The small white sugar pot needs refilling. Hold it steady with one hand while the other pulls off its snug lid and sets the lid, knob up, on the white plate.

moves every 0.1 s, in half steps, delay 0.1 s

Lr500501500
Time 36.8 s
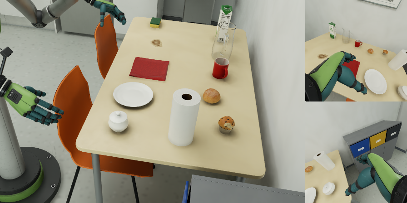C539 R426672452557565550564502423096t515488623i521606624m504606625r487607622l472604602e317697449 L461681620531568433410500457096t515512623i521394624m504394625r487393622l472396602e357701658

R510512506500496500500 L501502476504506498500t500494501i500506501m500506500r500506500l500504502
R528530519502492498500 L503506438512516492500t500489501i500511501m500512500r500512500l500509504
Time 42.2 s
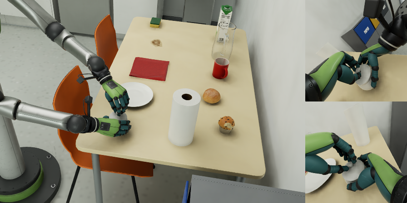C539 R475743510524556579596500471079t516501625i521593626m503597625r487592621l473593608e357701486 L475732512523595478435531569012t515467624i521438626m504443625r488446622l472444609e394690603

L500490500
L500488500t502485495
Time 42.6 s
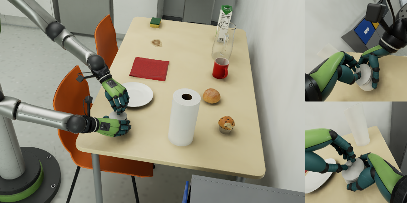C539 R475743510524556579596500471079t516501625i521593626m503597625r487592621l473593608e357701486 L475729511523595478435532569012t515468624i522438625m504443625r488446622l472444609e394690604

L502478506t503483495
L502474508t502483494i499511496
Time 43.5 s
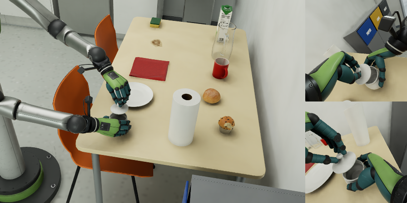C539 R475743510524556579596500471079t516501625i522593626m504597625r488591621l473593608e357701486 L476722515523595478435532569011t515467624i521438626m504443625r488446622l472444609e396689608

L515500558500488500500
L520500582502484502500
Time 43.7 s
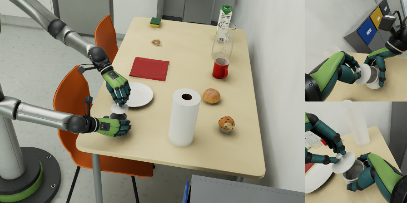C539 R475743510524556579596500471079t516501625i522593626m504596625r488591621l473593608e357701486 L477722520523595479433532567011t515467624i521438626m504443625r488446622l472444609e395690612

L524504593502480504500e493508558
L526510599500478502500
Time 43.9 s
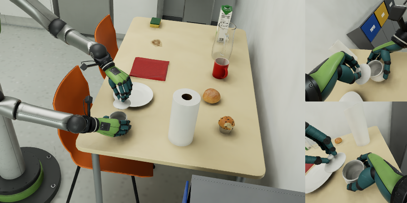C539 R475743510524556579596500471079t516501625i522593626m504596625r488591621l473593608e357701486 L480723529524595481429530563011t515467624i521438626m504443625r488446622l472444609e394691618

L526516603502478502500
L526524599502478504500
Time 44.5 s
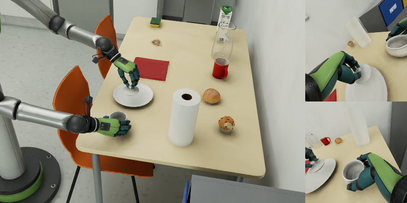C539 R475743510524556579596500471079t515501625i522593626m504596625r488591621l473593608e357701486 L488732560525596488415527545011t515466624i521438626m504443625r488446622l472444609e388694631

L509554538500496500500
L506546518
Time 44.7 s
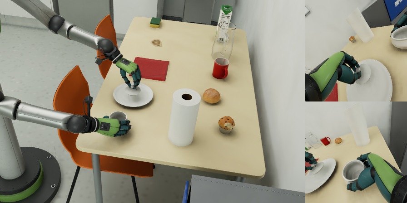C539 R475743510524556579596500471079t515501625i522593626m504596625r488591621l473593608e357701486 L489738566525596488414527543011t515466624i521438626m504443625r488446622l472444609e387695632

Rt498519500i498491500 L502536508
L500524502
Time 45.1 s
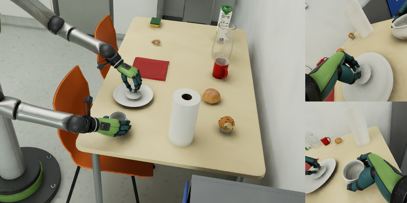C539 R475743510524556579596500471079t515501625i521593626m504596625r487591621l473593608e357701486 L490745568525596488414528543011t515466624i521438626m504443625r488446622l472444609e387696631

hold
Rt499514500i499493500m501494500r501497500 Lt502487496i499511497m500503499
Rt500505500i500498500m500498500r500499500 Lt501495499i500504499m500501500
Rt500499500i500501500m500501500r500501500 Lt500501500i500499500m500499500r500499500l500499500
Ri500502500m500502500r500502500l500501499 Lt500501500i500499500m500499500r500498500l500498500
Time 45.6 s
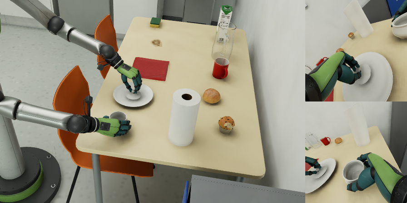C539 R475743510524556579596500471081t515499625i521594625m504597625r487592621l473593608e358701486 L490745568525596488414528543013t515468624i522437626m504442626r488446622l472444609e387696631

Rt500499500i500502500m500502500r500502500l500502499 Lt500501500i500498500m500498500r500497500l500497500
Rt500498500i500502500m500503500r500503500l500503499 Lt500502500i500498500m500497500r500497500l500497500
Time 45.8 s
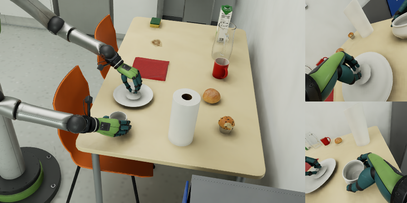C539 R475743510524556579596500471083t515499625i521595625m504598625r487593621l473591608e357701486 L490745568525596488414528543015t515468624i521435626m504441626r488444622l472442609e387696631

Rt500494500i500506500m500505500r500507500l500507497 Lt500506500i500495500m500492500r500493500l500493500
Rt500491499i500507500m500507500r500513500l499511495 Lt500511500i500491500m500487500r500485500l500488500
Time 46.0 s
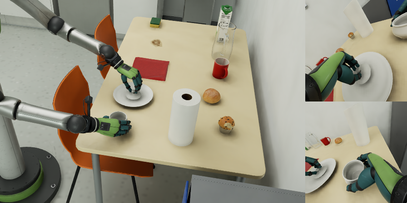C539 R475743510524556579596500471089t515496625i521598625m504601625r487596621l473595607e357701486 L490745568525596488414528543020t515470624i522433626m504438626r488442622l472440609e387696631

Rt500492498i500506499l499510495 L500498500t500515500i500487499m500485500r500481500l500482500
Ri500504499 Lt500517500i500485499m500484500r500479500l499481501
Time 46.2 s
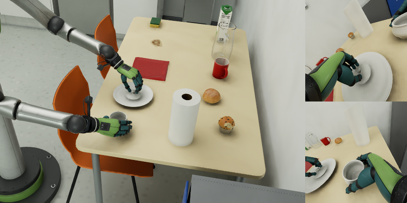C539 R475743510524556579596500471096t515491624i521603625m504604625r487604622l473600605e357701486 L490745568525596488414528543032t515476624i522428626m504431626r487433622l472433610e387696631

Lt500517500i499484499m500483500r500485500l500480499
Lt500518500i499483500m500482500r500483500l501483497
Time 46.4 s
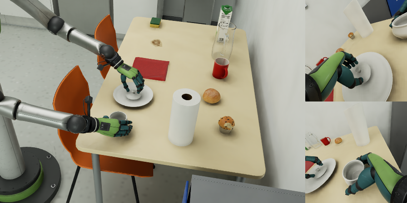C539 R475743510524556579596500471096t515488623i521604625m504606625r487607621l472604602e357701486 L490745568525596488414528543058t515490624i521416625m504418626r487418622l471416610e387696631

Lt500518500i500483500m500482500r500481500l501485495
Lt500517498i500487499m500482499r500481500l500486493
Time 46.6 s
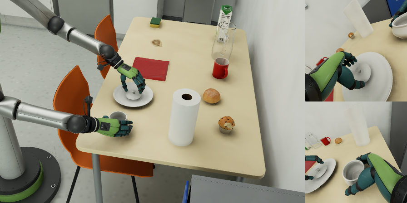C539 R475743510524556579596500471096t515488623i521605624m504606625r487607621l472605602e357701486 L490745568525596488414528543082t515502625i521404626m504406626r487406622l472405607e387696631

Li500493499r500490499
Li500495499r500494499
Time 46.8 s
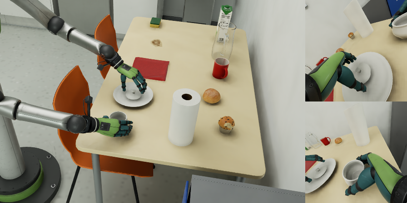C539 R475743510524556579596500471096t515488623i521605624m504606625r487607621l472605602e357701486 L490745568525596488414528543096t515510623i521398625m504396625r487396622l472400604e387696631

Lm500498500
Lt500501500
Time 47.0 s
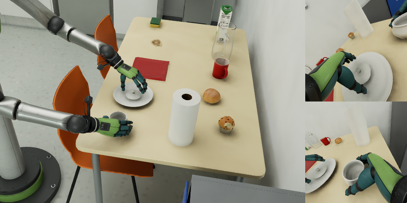C539 R475743510524556579596500471096t515488623i521605624m504606625r487607621l472605602e357701486 L490745568525596488414528543096t515512623i521394624m504394625r487394621l473399604e387696631

hold
hold
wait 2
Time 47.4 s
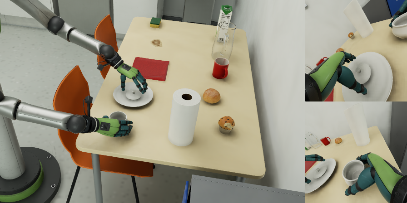C539 R475743510524556579596500471096t515488623i521605624m504606625r487607621l472605602e357701486 L490745568525596488414528543096t515513623i521394624m504394625r487394621l473399604e387696631

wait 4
L500498500
R500500498
R498496494 L500494500
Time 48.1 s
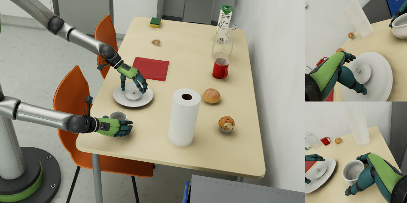C539 R475743510524556579596500471096t515488623i521605624m504606625r487607621l472605602e357701486 L490744568525596488414528543096t515513623i521394624m504394625r487394621l473399604e387696631

R495484478 L498474500
R489470460 L494452502
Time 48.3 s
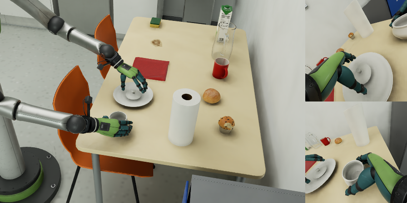C539 R475742508524556579596500470096t515488623i521605624m504606625r487607621l472605602e357701484 L489742568525596488414528543096t515513623i521394624m504394625r487394621l473399604e387695632

R481452442 L486434506
R478440431 L476424507e497490538
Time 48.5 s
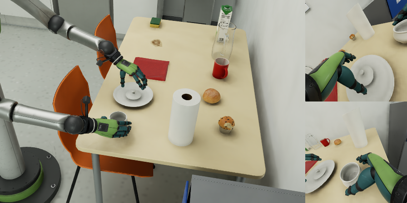C539 R473737502524556579596500470096t515488623i521605624m504606625r487607621l472605602e354701480 L488735568525596488414528543096t515513623i521394624m504394625r487394621l472399604e386695635

R480436432 L468424509
R483438442 L466434511
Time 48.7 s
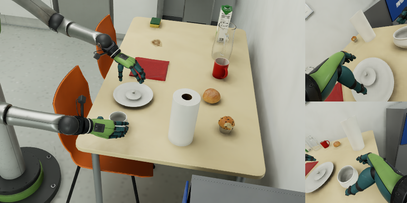C539 R470730494524556579596500470096t515488623i521605624m504606625r487607621l472605602e351701475 L484726569525596488414528543096t515513623i521394624m504394625r487394621l472399604e386694639

R487448456 L468450511
R491458468 L472462509
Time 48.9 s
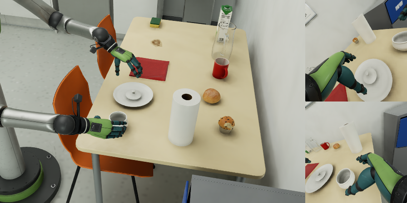C539 R469724489524556579596500470096t515488623i521605624m504606625r487607621l472605602e350700471 L481720570525596488414528543096t515513623i521394624m504394625r487394621l472399604e385694642

R496476484 L484482506
L496494502
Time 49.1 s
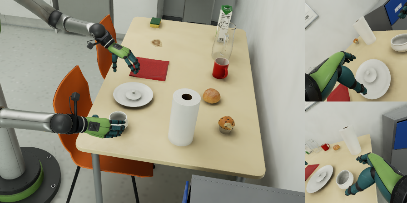C539 R468721487524556579596500471096t515488623i521605624m504606625r487607621l472605602e349699469 L479718571525596488414528543096t515513623i521394624m504394625r487394621l472399604e384694644

R500500500 L500500500
hold
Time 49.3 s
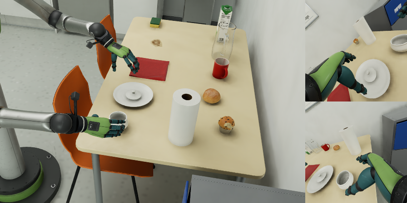C539 R468721487524556579596500471096t515488623i521605624m504606625r487607621l472605602e349699469 L479718571525596488414528543096t515513623i521394624m504394625r487394621l472398604e384693644

hold
hold
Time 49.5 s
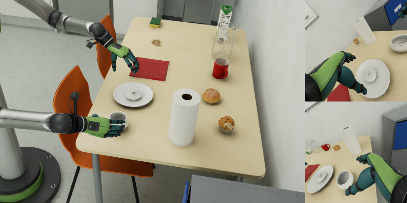C539 R468721487524556579596500471096t515488623i521605624m504606625r487607621l472605602e349699469 L479718571525596488414528543096t515513623i521394624m504394625r487394621l472398604e384693644

hold
hold
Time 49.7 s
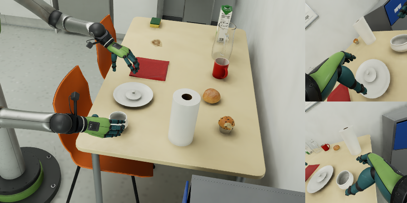C539 R468721487524556579596500471096t515488623i521605624m504606625r487607621l472605602e349699469 L479718571525596488414528543096t515513623i521394624m504394625r487394621l472398604e384693644

hold
hold
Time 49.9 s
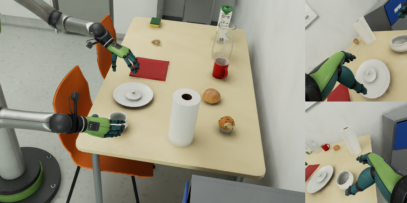C539 R468721487524556579596500471096t515488623i521605624m504606625r487607621l472605602e349699469 L479718571525596488414528543096t515513623i521394624m504394625r487394621l472398604e384693644

hold
hold
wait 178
done
